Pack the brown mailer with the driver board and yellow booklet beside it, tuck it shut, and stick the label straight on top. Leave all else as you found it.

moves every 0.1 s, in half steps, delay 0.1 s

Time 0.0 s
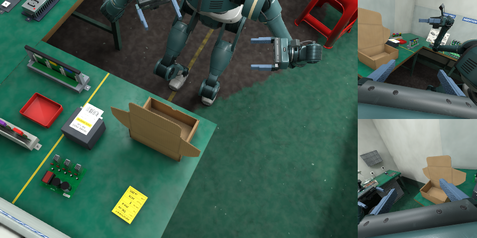C564 R501709438538518409407508463110e445763504 L583735432402520509509498600110e650785469

hold
R495492504505500503500 L498502499499500494500
R485482511514502507500 L497506498497502486500
R470464523521502512500 L491510496496504478500
R459450532528504516500 L486514493493506471500
R451442539532504517500 L479518488493506468500
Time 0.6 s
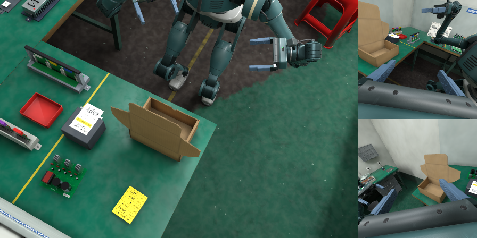C564 R497703441535530411407506465110e442755503 L582737431406531510510500599110e652781467

R453442541532506517500e477378509 L473522486495508468500
R463454533532506517500e476388525 L476522489497510469500
R475476522529504518500e484406528 L487516494496510473500
R488492511523504513500e494434520 L497510498496508478500
R495498504515502510500e495460514 L501504498498506484500e516454491
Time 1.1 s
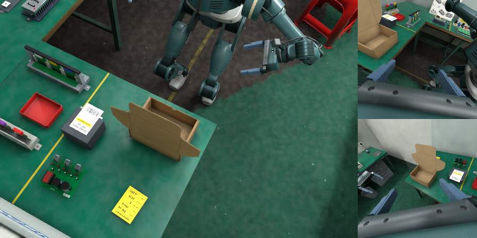C564 R487693449524558422404500471110e437726506 L577741428418556515519500598110e658765459

R499500502508502506500 L502500501498502492500
L502500501499500497500
hold
hold
B501500501
B505497507
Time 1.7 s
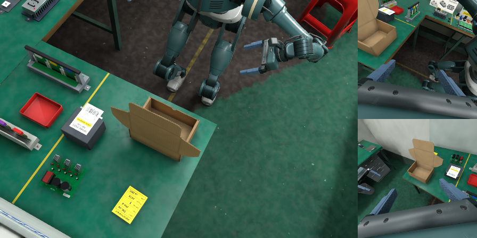C564 R487693450521563425404499472110e437721508 L577742429422560516520500598110e660758458

B513493518
B522488532
B531485544
B539481554
B546478563
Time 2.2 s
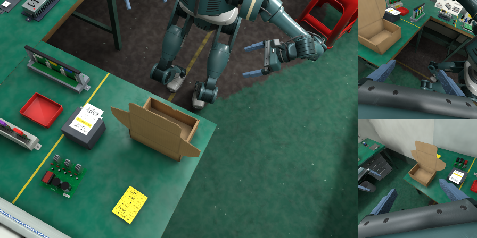C564 R487693439527563427407499464110e432721492 L579741425421560510512500599110e659758462

B551476571
B554475577
B557474580
B558473581
B557473579
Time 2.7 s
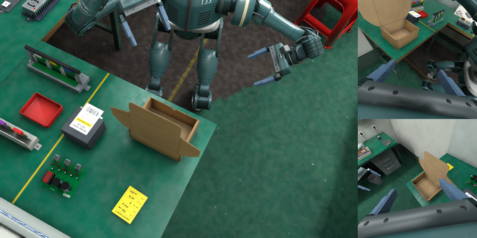C564 R494693406545563437419499441110e427721443 L585741415421560489486500599110e654759471

R500500500 B555474577
B551476572
B546479564
B539482555
B531485545
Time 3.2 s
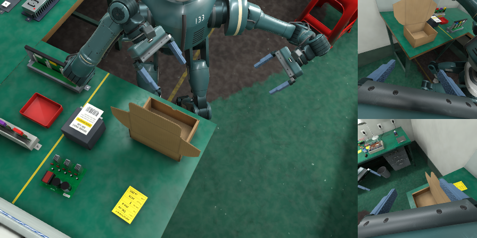C564 R508693373560563451437499422110e434721392 L594742407427560469461500592110e646759479

B523488533
B515492521
L500500500
hold
hold
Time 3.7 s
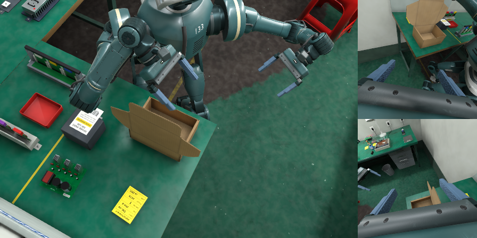C564 R517693361565563458446499416110e441721372 L599742404430560461451499587110e643758481

hold
hold
hold
R496502499500500500494
R474514499501500503500e459502511
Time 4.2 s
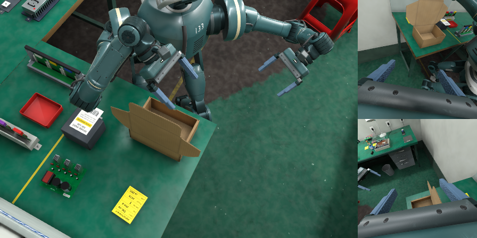C564 R517693362565563457446499416110e441721372 L599742404430560461451500587110e643758481

R447530500503498507494e424502523
R420544501506498509500e395510537
R407554502508496510494e396526543
R401558500507496512500
R399558499507496512494
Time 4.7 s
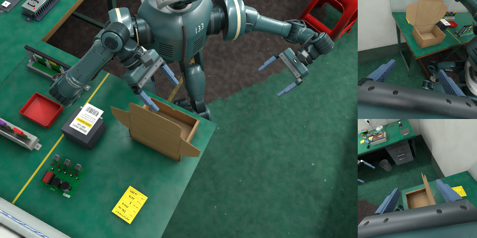C564 R502701362562568460447499415092e422724379 L599742404430560461451500587110e643758481

R399556499507498512500
R399556499507498512494
R400556497507498512500
R401558496507498512494
R401558493507496512500
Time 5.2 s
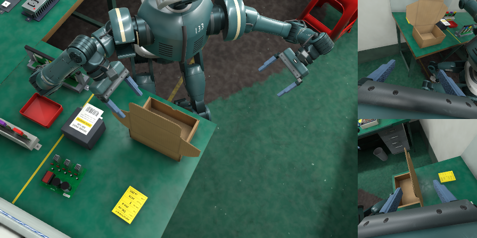C564 R476716361556575466450499414080e401734394 L599742404430560461451500587110e643758481

R401558488505496511494
R403558482505498511500
R405560476505498511494
R408560469504496508500
R411560464504496508494
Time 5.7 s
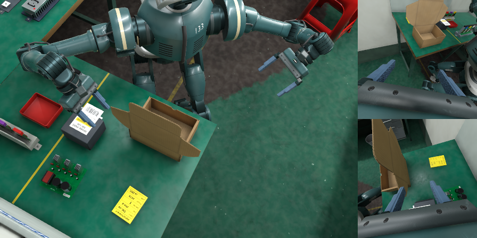C564 R451731357550582472452499412062e386734419 L599742404430560461451500587110e643758481

R416560457503496507500
R420562450501496506494
R424562441501498506500
R427562436501498506500
R431562434501496506500
